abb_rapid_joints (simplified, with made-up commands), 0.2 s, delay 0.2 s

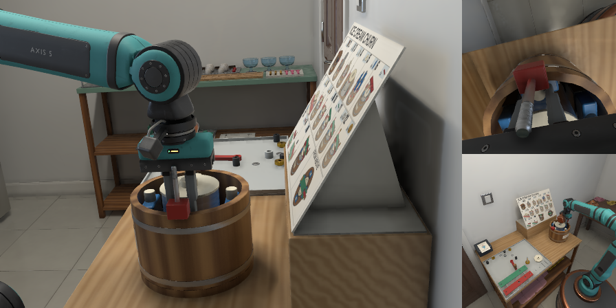R joints -3 -9 110 0 78 -104, 565 25 947, 0 1 -100, -96 -29 -1, 19. Camera 930 -628 1284, -37 87 -32, 93 37 -7
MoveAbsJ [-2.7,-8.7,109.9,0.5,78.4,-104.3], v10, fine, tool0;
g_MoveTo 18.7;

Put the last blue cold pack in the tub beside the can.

MoveAbsJ [-2.7,-8.6,110.0,0.5,78.3,-104.3], v10, fine, tool0;
g_MoveTo 53.4;
